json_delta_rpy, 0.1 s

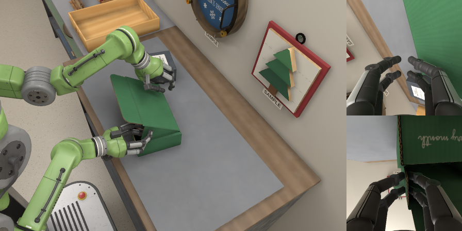R 433 -107 121, 95 -3 -31, 4 100 4, 0, tips 18 -4 144, 18 10 147, -18 10 147, -18 -3 145. L 577 25 164, 51 -10 -85, -73 48 -49, 13, tips 18 15 146, 18 -14 147, -18 -14 146, -18 15 147. Base. Camera 225 -576 904, 33 51 -80, 86 -51 3

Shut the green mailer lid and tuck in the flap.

{"left": {"position": {"x": 8.3, "y": -4.7, "z": -15.8}, "rotation": {"roll": -3.9, "pitch": 3.1, "yaw": 3.2}}}
